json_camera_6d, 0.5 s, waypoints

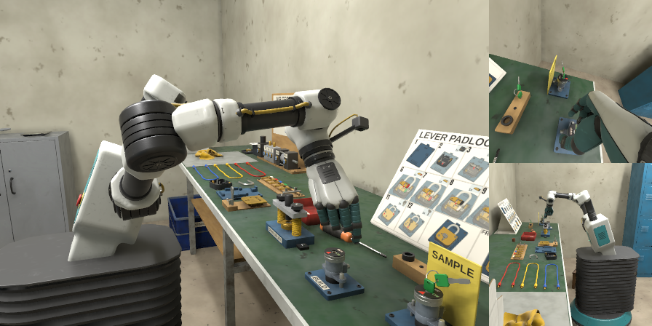R 202 127 653, 29 90 33, 6 33 -94, 23, tips 15 20 125, 15 73 126, 6 43 74, -10 40 66, -22 39 60. Base. Camera 365, -2 -98 -19
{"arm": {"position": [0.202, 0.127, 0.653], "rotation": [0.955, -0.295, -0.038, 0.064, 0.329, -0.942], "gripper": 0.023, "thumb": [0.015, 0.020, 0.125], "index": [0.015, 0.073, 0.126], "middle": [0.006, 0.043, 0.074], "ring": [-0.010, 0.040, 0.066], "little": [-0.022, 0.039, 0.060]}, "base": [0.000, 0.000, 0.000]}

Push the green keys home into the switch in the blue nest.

{"arm": {"position": [0.223, 0.124, 0.651], "rotation": [0.839, -0.359, -0.409, -0.203, 0.491, -0.847], "gripper": 0.011, "thumb": [0.015, 0.029, 0.123], "index": [0.016, 0.062, 0.124], "middle": [0.006, 0.043, 0.073], "ring": [-0.010, 0.040, 0.065], "little": [-0.021, 0.039, 0.059]}, "base": [0.000, 0.000, 0.000]}
